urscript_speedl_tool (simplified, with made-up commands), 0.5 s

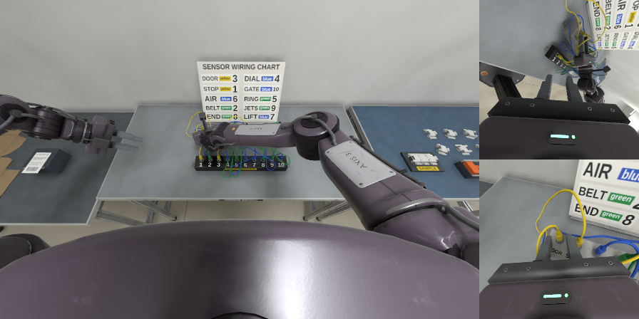R -173 607 502, -33 61 72, 91 -1 42, 28. L -361 461 324, 66 72 22, 53 -65 55, 28. Base. Head 0 60. Camera 708, 0 87 49, 100 0 0

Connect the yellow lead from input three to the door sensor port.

right: speedl(in_tool([0.096, -0.017, -0.192, 0.04, 0.00, -0.02]), a=5)
right: rq_move(189)
left: speedl(in_tool([0.000, 0.000, 0.000, 0.00, 0.00, 0.00]), a=5)
left: rq_move(191)
set_base([0.000, 0.000, 0.000])
set_head([0.00, 0.00])
